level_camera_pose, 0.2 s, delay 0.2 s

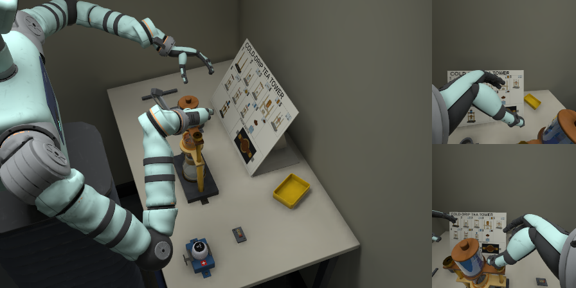R -62 866 881, -6 69 73, 100 0 9, 40, tips 13 3 104, 13 76 105, 5 36 62. L -66 893 1079, 39 65 -66, -86 0 -51, 77, tips 13 5 104, 18 -84 105, 3 -84 105. Base. Camera 2012, -1 75 67, 100 1 0
R484717470494569573600500509040t500500500i500500500m500500500 L484723520539565434414500449077t500500500i500500500m500500500 B500500500

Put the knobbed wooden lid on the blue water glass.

R493722447491567573599500512041 Lt500501500
